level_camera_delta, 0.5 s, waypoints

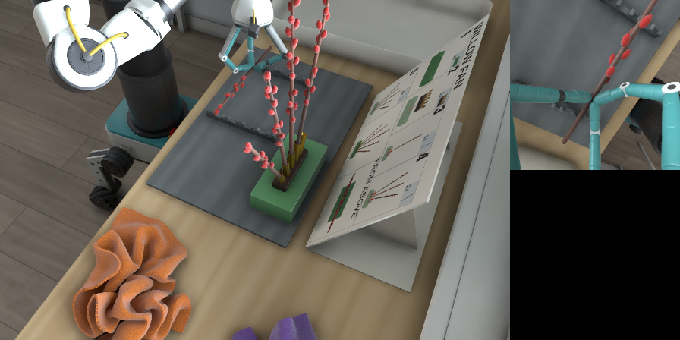R -26 751 800, -4 100 -9, -89 0 47, 3, tips 0 -12 167, 4 3 167, -5 3 168. Camera 788, -2 81 58, 100 2 0

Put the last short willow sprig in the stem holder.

R579461465471439488497t500503499i496497498m504497497
